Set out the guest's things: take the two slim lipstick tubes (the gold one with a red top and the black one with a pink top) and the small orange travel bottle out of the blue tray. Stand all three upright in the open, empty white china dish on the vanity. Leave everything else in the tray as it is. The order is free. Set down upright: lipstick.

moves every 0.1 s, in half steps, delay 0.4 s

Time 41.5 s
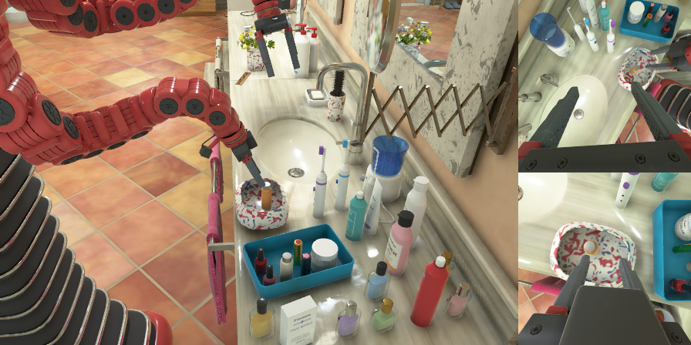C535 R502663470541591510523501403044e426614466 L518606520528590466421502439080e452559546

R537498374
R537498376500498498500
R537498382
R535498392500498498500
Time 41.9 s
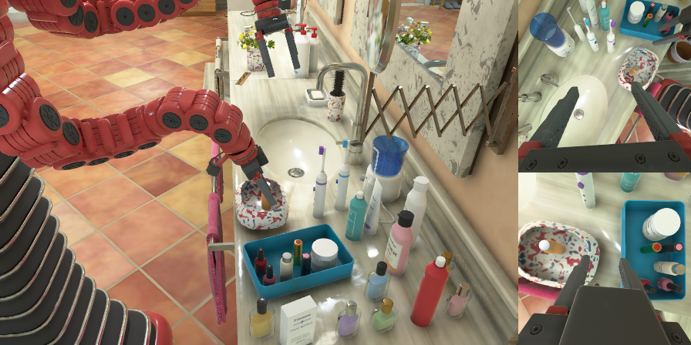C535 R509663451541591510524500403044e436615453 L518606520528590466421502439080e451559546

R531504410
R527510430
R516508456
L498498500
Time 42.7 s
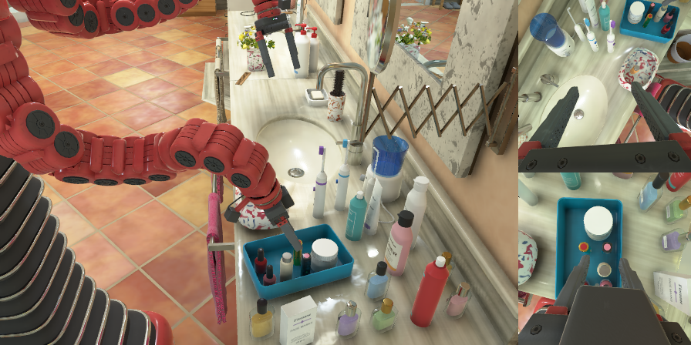C535 R520665418542590511526500403044e448616429 L518606520528590467421502439080e451559546

hold
R500498500
hold
hold
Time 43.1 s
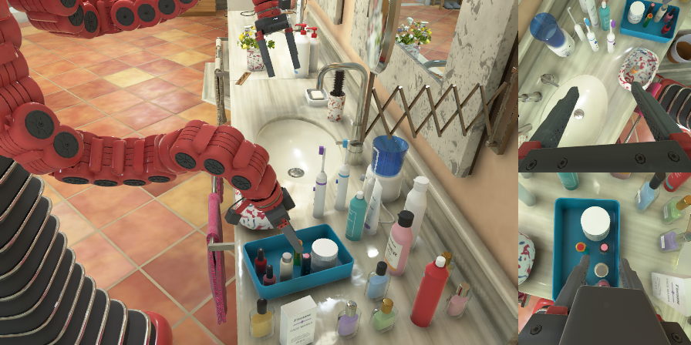C535 R520665418542590511526500403044e448617430 L518606520528590467421502439080e452559546

R498498500
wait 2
R508520502500500500493
R518540506
R524558508
R526560506
R522556506
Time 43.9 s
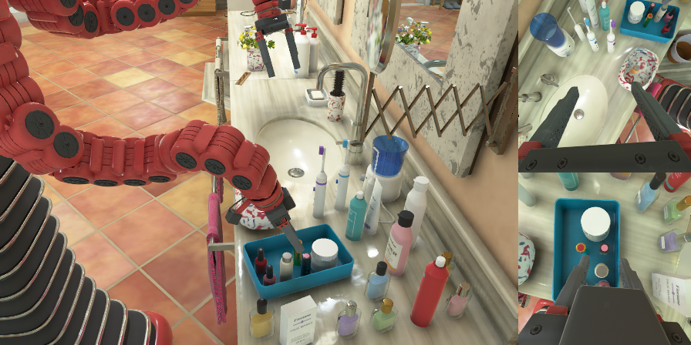C535 R522667419542590511526500403044e448617429 L518606520528590467421502439080e452559546

R520544504
R514534504
R510524502
R504514500
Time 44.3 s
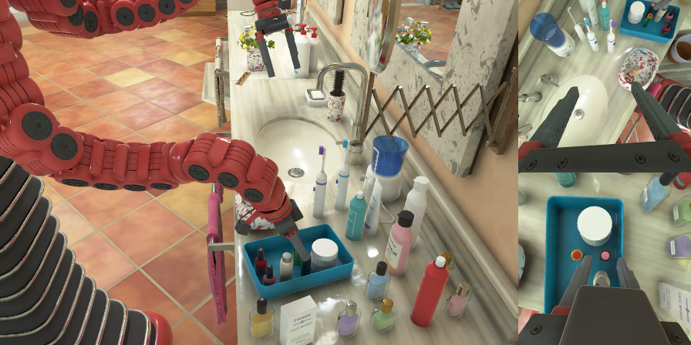C535 R526677420541591511526500403037e450620426 L518606520528590467421502439080e452559546

hold
R500498498
hold
hold
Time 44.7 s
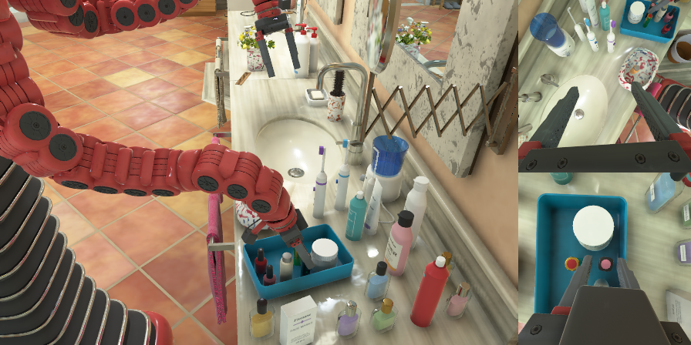C535 R528682421541590511526500403037e451622424 L518606520528590467421502439080e452559546

hold
R498498498500500500479
hold
hold
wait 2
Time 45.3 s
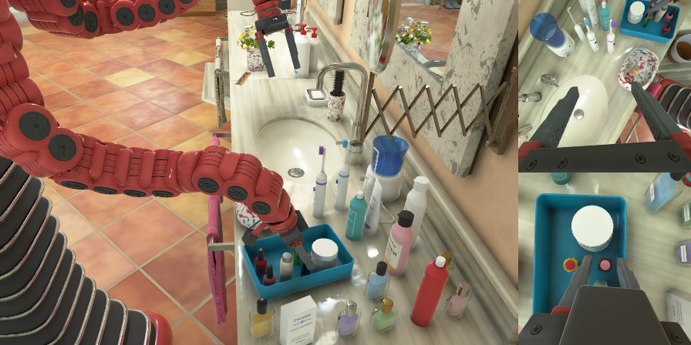C535 R528682421542590511526500403037e451622424 L518606520528590467421502439080e452559546

hold
R498494500500498500496
R498474500
R500448500
R500420500
R498402504500498500500e518446514
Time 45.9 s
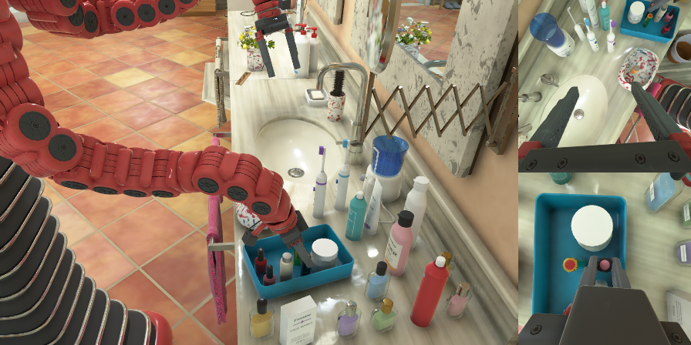C535 R528682420542590511526500403020e451622424 L518606520528590467421502439080e452559546

R490396518500496502500
R480402536500492502500
R461434568500490502500
R449466593500488502500
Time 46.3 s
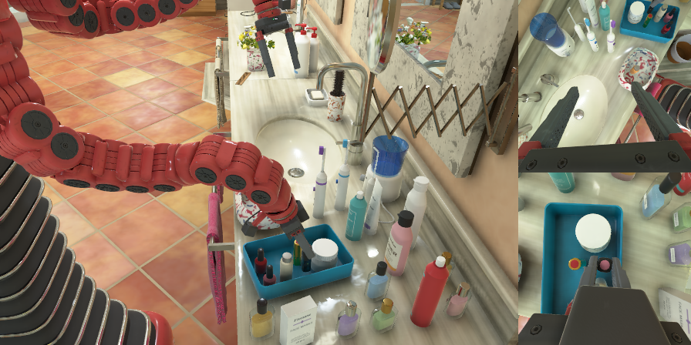C535 R528671421542590511527500404020e452617426 L518606520528590466421502439080e452559546

R439490609500488502500
R439496613500486502500
R437500613500486502500
R435502615500486502500e443494583
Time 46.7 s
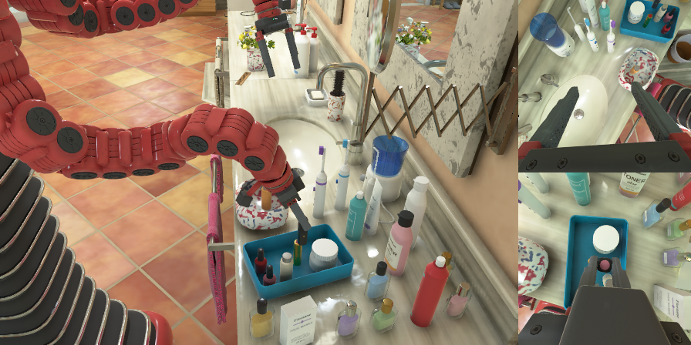C535 R522658433541590514533500405020e450611436 L518606520528590467421502439080e452559546

R433502615500488502500e437490583
R435500613500488500500e437490577
R441500605500490500500
R447508593500492500500
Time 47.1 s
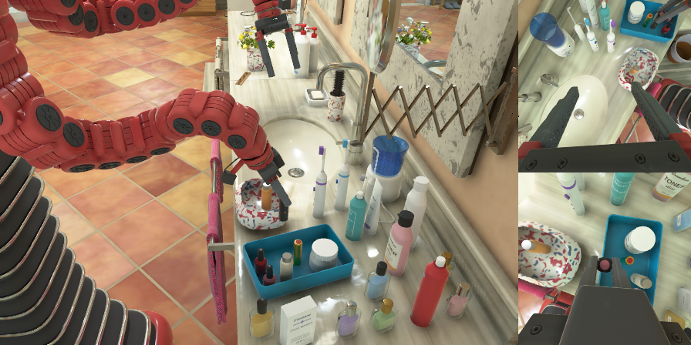C535 R513658450540590517539500408020e440611451 L518606520528590466421501439080e452559546

R459526570500494500500
R469540546
R482534522
R492516508
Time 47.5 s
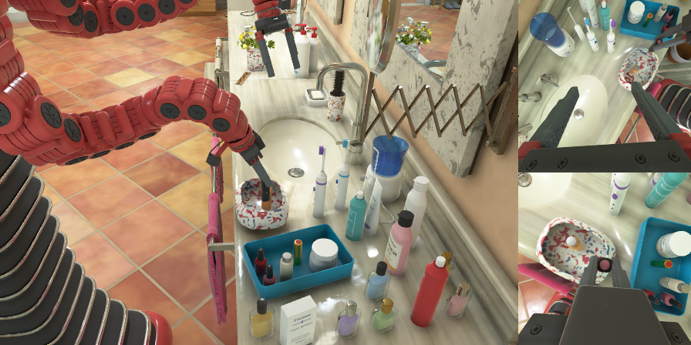C535 R503658470539590519545500411020e429610464 L518606520528590466421501439080e452559546

hold
hold
hold
hold
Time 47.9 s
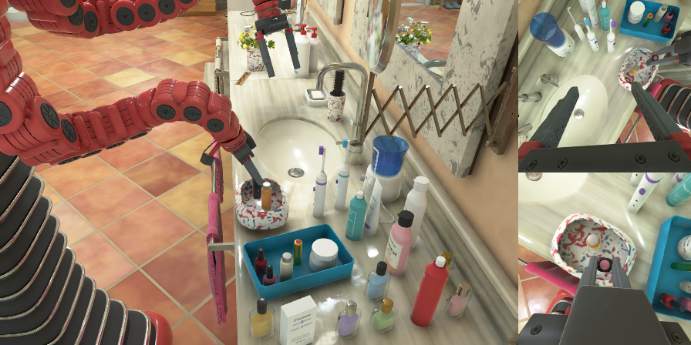C535 R499664476538590520547500411020e424612466 L518606520528590466421502439080e452559546

hold
R498496494
hold
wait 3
R498522498
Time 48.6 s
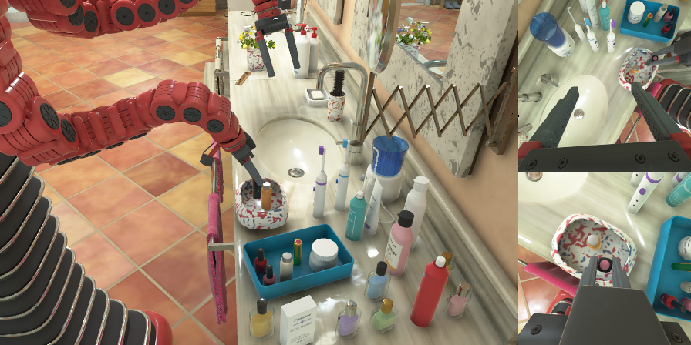C535 R499664476538590520546500411020e424612466 L518606520528590466421502439080e452559546

R498546498
R496564498
R496566498
R494560498
R494548498
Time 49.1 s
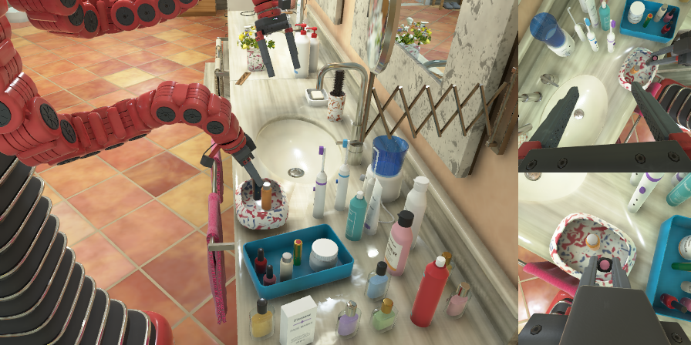C535 R499668476538590520546500411020e424614465 L518606520528590466421502439080e452559546

R496534498
R498524498
hold
R498504498
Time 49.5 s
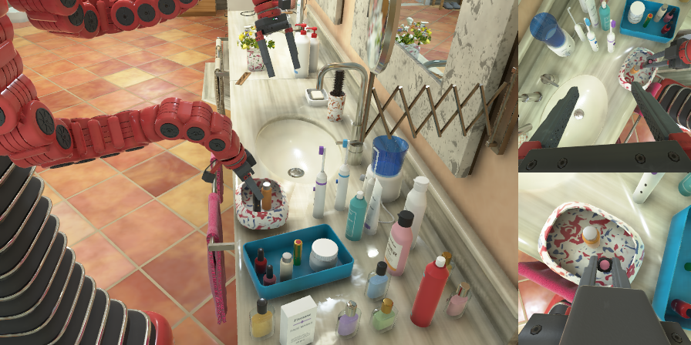C535 R499679476538590520546500411020e423620463 L518606520528590467421502439080e452559546

hold
hold
R498498498500498500516
hold
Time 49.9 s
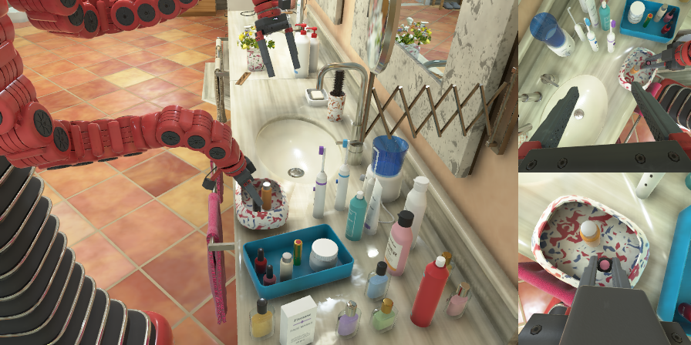C535 R499682476538590520546500411020e423622462 L518606520528590466421502439080e452559546

hold
hold
hold
hold
R494486496
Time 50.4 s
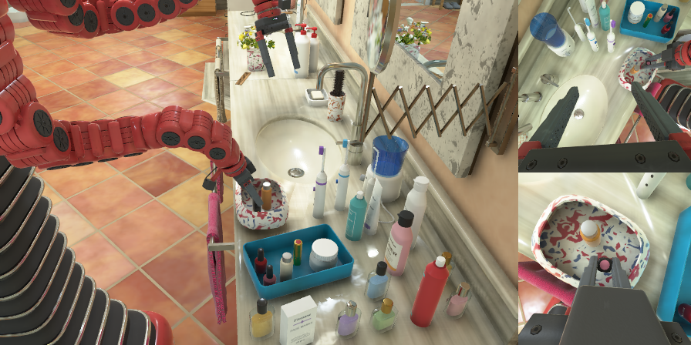C535 R499682476538590520547500412034e423622462 L518606520528590466421502439080e452559546

R486468492
R476444484e484470514
R468424478500502500500e482460520
R481420456500506500500
R503436430500510502500
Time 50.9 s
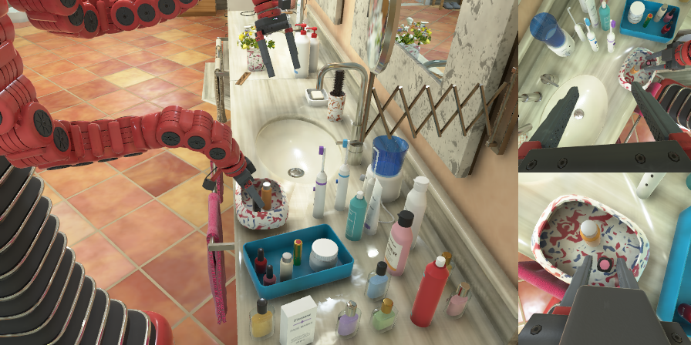C535 R498680475538590520547500412036e422621463 L518606520528590466421502439080e452559546

R531458404498514502500
R551478391500518502500
R559490387500518500500
R561496387500520500500
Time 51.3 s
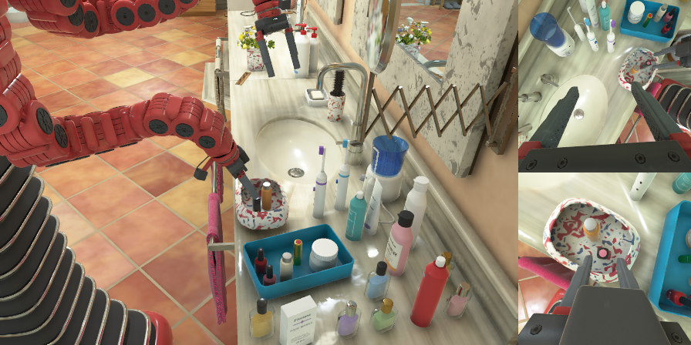C535 R495669470539590520546500411036e420615464 L518606520528590466421502439080e452559546

R557498391500518500500
R555498397500516500500
R549502411500512500500
R545506427500508500500
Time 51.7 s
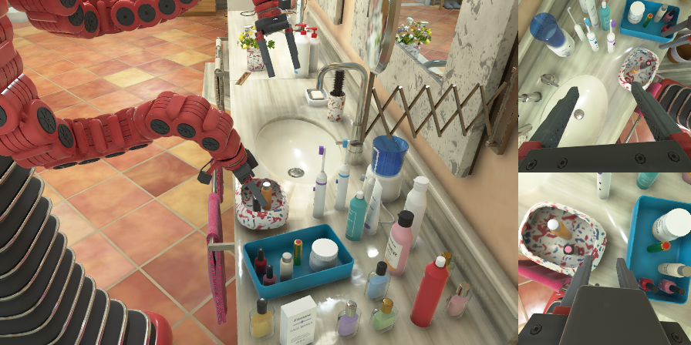C535 R504665452540590516536500407036e431615454 L518606520528590467421502439080e452559546

R533508448500506500500
R516506474
R504500490
hold
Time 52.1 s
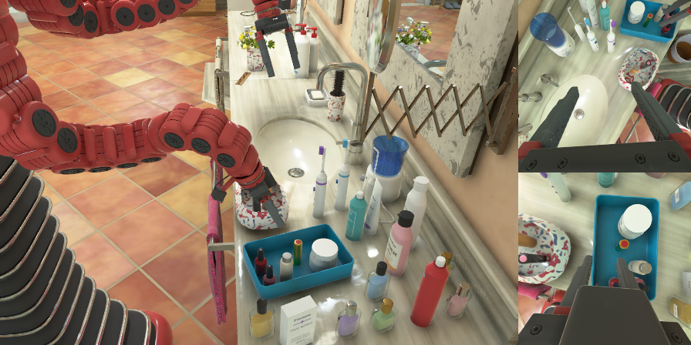C535 R513666434541591512527500404036e441616443 L518606520528590467421502439080e452559546

hold
hold
hold
hold
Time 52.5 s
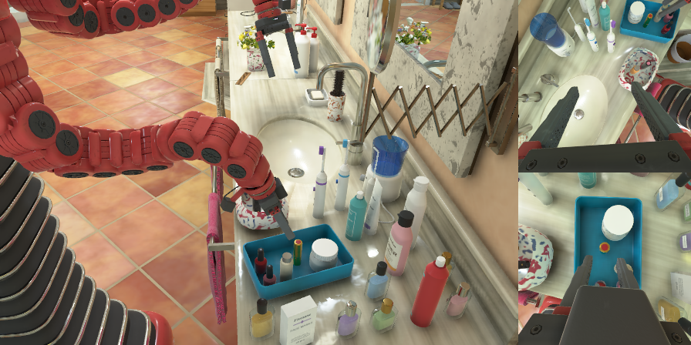C535 R517667430541591511526500403036e443616440 L518606520528590467421502439080e452559546

R498498502
hold
hold
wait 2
R508518502500500498503
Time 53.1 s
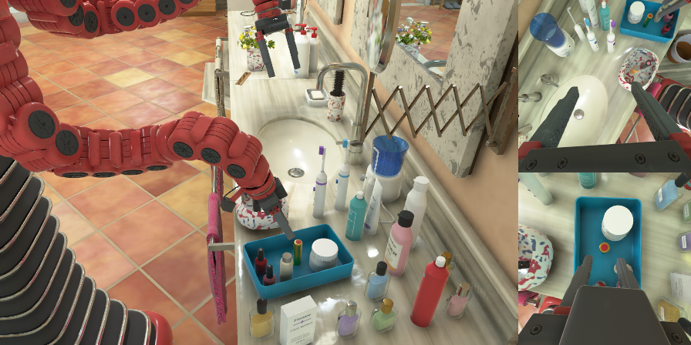C535 R517667430541591511526500403036e443616440 L518606520528590467421502439080e452559546

R518540504
R526556506
R526562506
R524554504
R518546502
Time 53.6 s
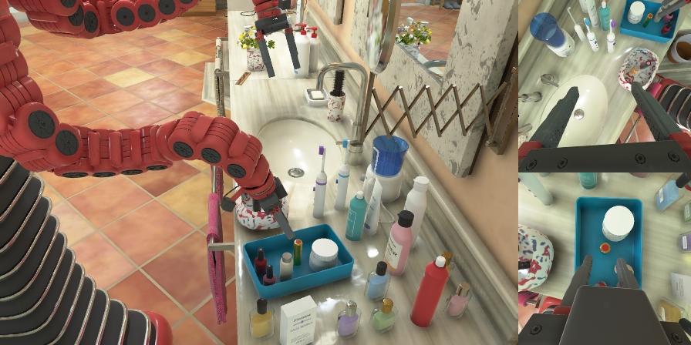C535 R518669430541590511526500403037e444617439 L518606520528590467421502439080e452559546

R514534502
R510524500
R506512500
R502504500
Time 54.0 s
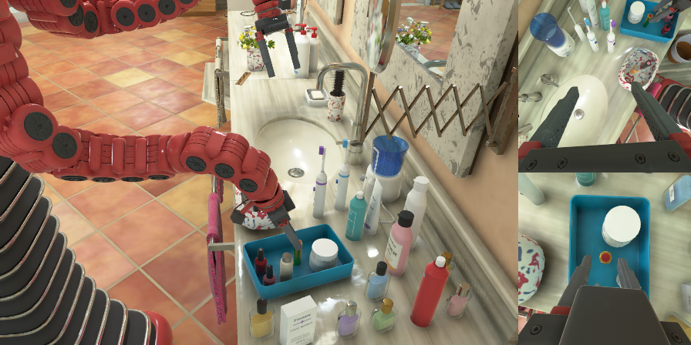C535 R522680432541591511526500403039e446621435 L518606520528590467421502439080e452559546

hold
hold
hold
R498498500500500500477
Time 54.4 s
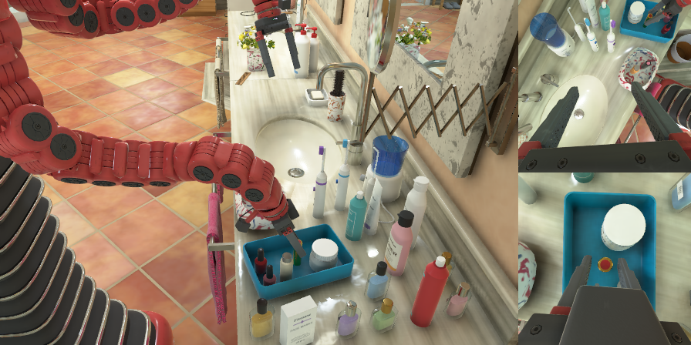C535 R524684432541590511526500403039e447623434 L518606520528590467421502439080e452559546

hold
hold
hold
hold
hold
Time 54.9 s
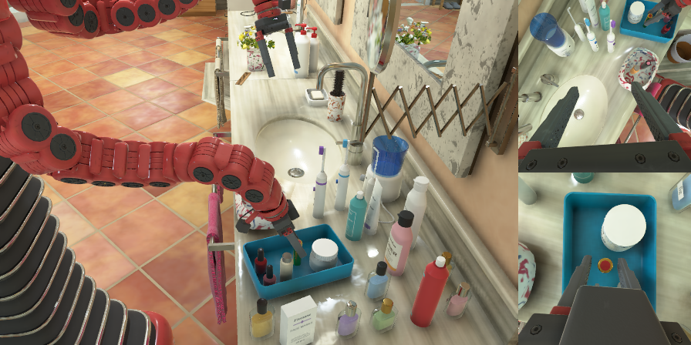C535 R524684432542590511526500403029e447623434 L518606520528590467421502439080e452559546

R500484498
R500462498e508476504
R500434500
R498412500500502500500
R496396504500504502500
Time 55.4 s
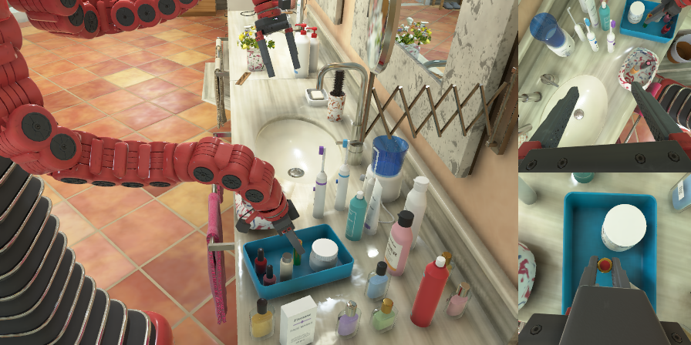C535 R524684432541590511525500403020e447623434 L518606520528590467421502439080e452559546

R494384506500508502500
R482398528500510502500
R467424558500512502500
R455454587500512502500
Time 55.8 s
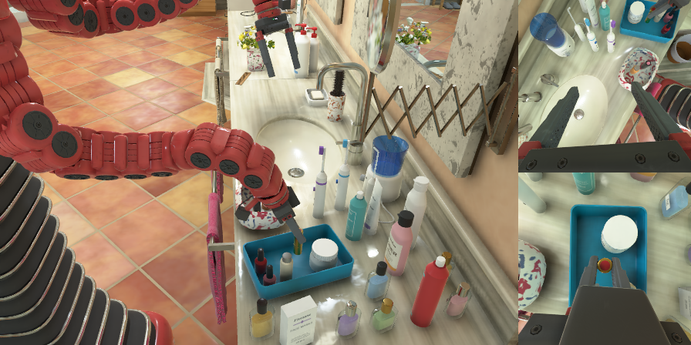C535 R525670432543590511524500403020e448615437 L518606520528590467421502439080e452559546

R445478603500514502500
R441492611500516502500e439490593
R441498611500516502500e433488589
R441500611498516502500
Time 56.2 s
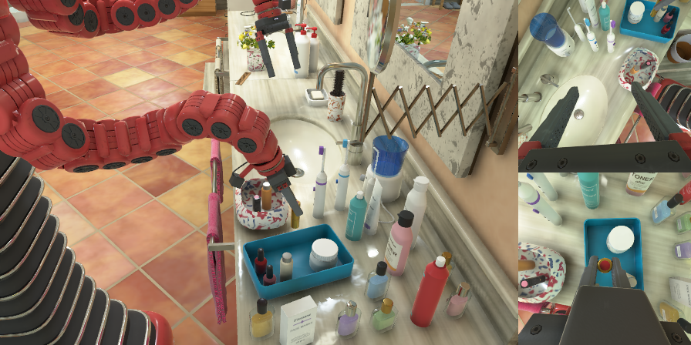C535 R519655443543590508517500402020e445608448 L518606520528590467421502439080e452559546

R441500609500514500500
R441498607500514500500
R441500607500514500500e447508557
R445510601500512500500e455514547
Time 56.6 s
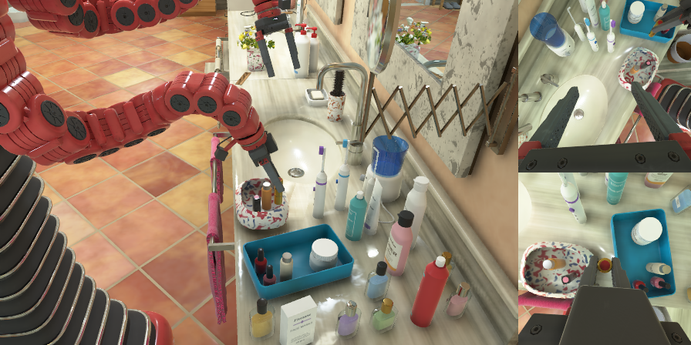C535 R511655460542591504509500400020e434606464 L518606520528590466421501439080e452559546

R453528587500510500500
R463546566502508500500
R476558540
R486552518
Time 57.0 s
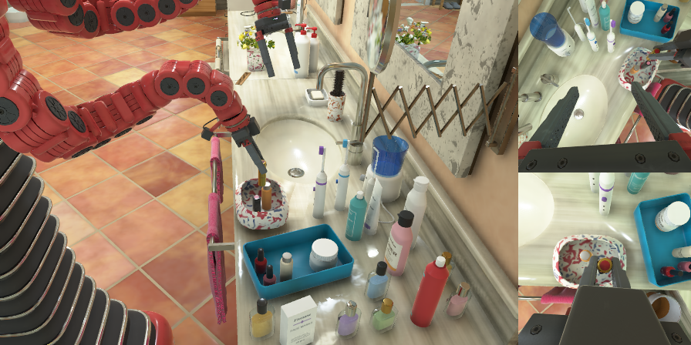C535 R501655480542591500500500400020e424607475 L518606520528590466421502439080e452559546

hold
hold
R498500498
hold
